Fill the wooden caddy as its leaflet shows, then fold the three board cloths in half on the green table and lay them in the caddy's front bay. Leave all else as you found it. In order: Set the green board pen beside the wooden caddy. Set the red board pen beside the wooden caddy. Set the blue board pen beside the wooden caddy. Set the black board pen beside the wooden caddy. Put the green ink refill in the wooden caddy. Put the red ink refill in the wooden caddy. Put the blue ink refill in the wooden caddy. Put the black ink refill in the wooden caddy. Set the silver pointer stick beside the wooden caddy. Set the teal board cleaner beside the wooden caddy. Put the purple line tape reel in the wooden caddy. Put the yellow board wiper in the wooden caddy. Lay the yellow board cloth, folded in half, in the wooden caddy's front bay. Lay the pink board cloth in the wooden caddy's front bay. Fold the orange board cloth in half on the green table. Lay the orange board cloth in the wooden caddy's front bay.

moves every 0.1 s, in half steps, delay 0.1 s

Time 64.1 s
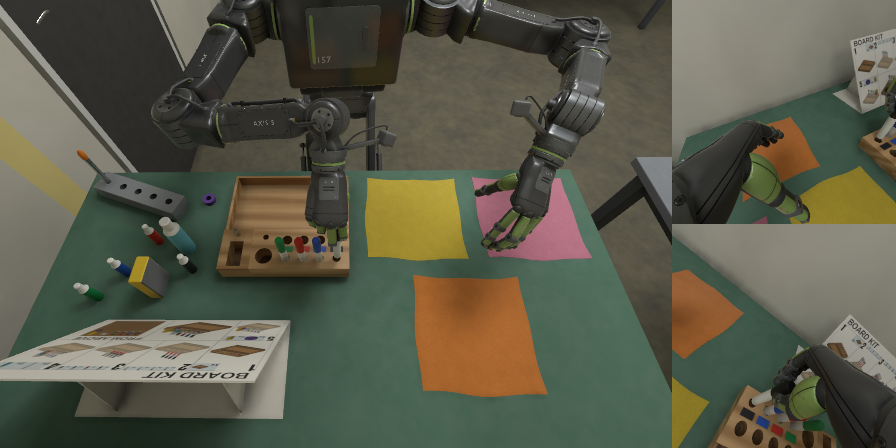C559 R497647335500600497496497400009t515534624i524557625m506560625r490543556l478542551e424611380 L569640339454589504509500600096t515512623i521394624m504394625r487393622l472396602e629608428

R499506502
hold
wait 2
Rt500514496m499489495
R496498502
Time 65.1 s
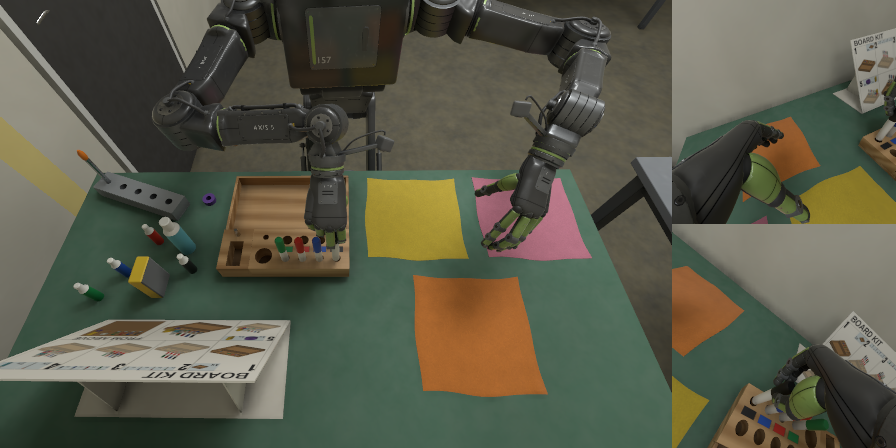C559 R496648335500600497496497400009t515534625i524556625m506560625r490543556l478542551e423611380 L569640339454589504509500600096t515512623i521394624m504394625r487393622l472396602e629608428

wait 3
R499498504
hold
R499500504
R500502503
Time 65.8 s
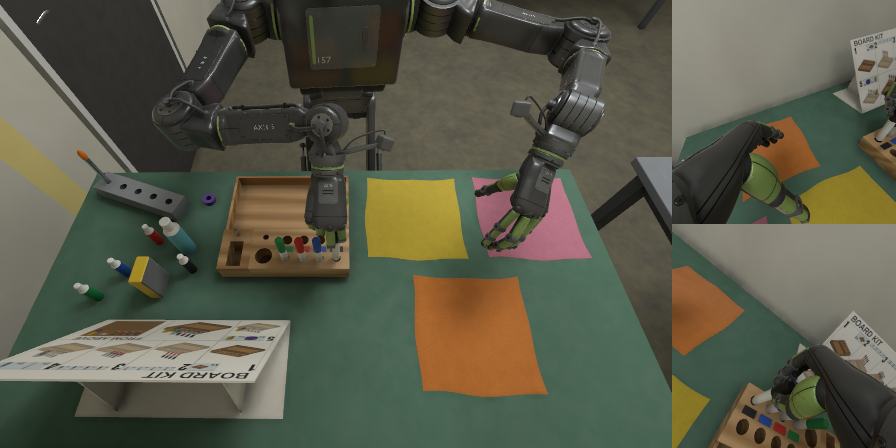C559 R496648335500600497496497400009t515534625i524556625m506560625r490543556l478542551e423612380 L569640339454589504509500600096t515512623i521394624m504394625r487393622l472396602e629608428

R500502503
R498506503
R496510502
R497514500
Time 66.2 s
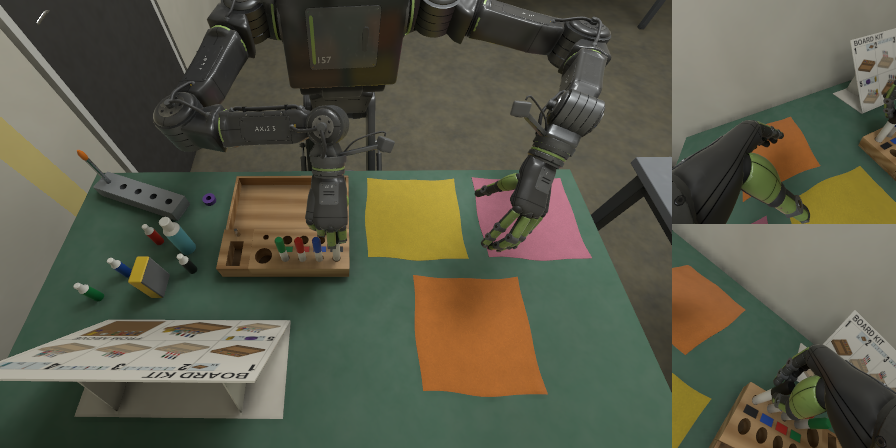C559 R497650335500600497497497400009t515534625i524556625m506560625r490543556l478542551e423612380 L569640339454589504509500600096t515512623i521394624m504394625r487393622l472396602e629608428

R499516502
R498516503
R498518503
R499518502
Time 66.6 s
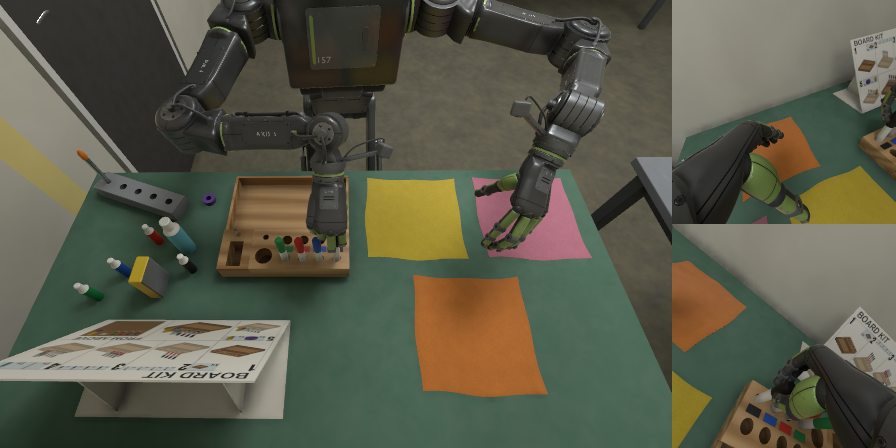C559 R497653335500600497496497400009t515534625i524556625m506560625r490543556l478542551e423614380 L569640339454589504509500600096t515512623i521394624m504394625r487393622l472396602e629608428

R499518502
R499514502
R498510503
R498506503
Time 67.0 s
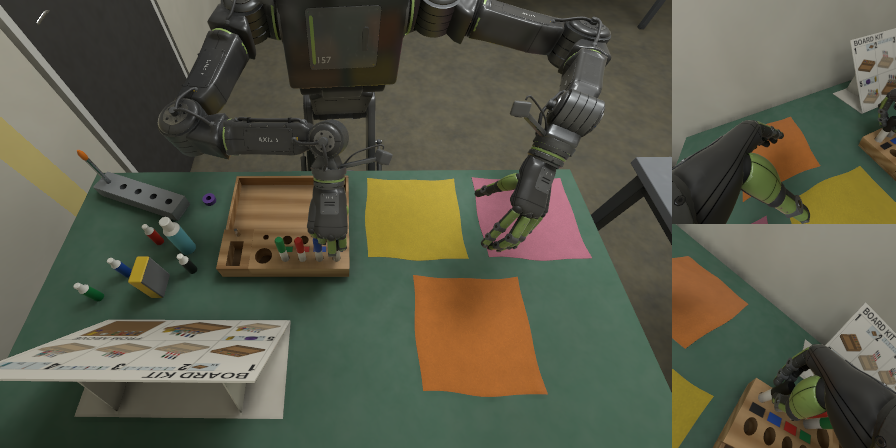C559 R497658335500600497496497400009t515534625i524556625m506560625r490543556l478542551e423617381 L569640339454589504509500600096t515512623i521394624m504394625r487393622l472396602e629608428

R497504500
hold
hold
R498498503
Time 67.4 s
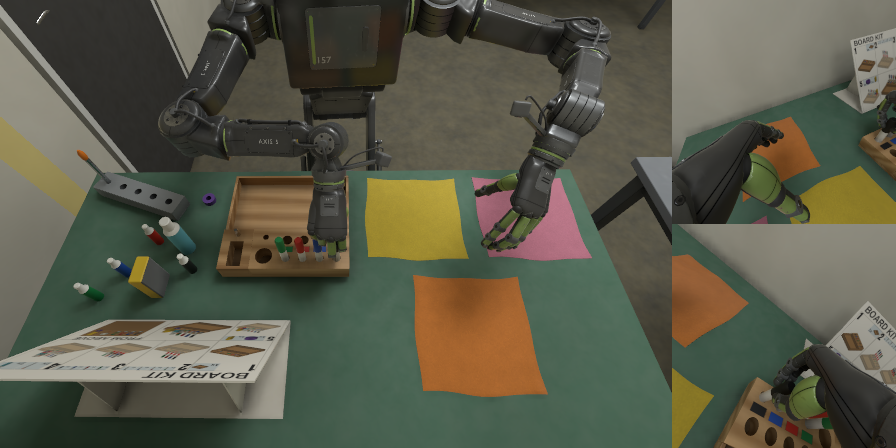C559 R497659335500600497496497400009t515534625i524556625m506560625r490543556l478542551e423618381 L569640339454589504509500600096t515512623i521394624m504394625r487393622l472396602e629608428

hold
hold
Rt499514495
Rt499513496m500490495
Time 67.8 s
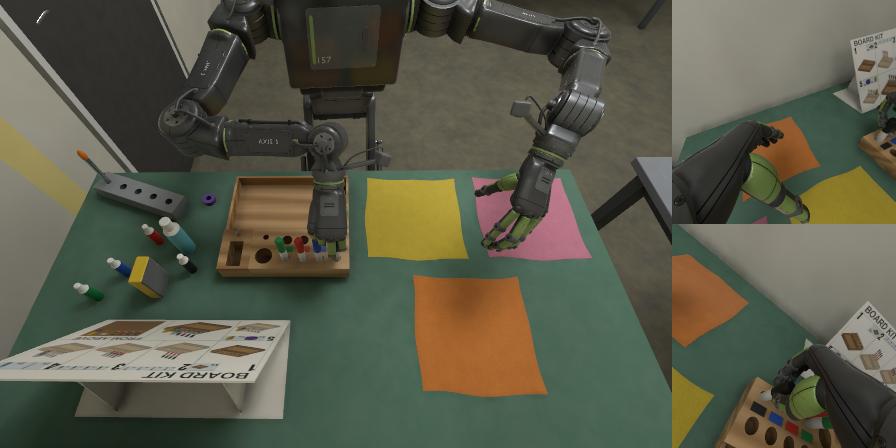C559 R497659335500600497496497400009t515534625i524556625m506560625r490543556l478542551e423618381 L569640339454589504509500600096t515512623i521394624m504394625r487393622l472396602e629608428

Rt499506498i499498499m500495498
Rt501500500i500501500m500501500
Rt500498500i500503500m500502500
Rt500496500i500505500m500504500
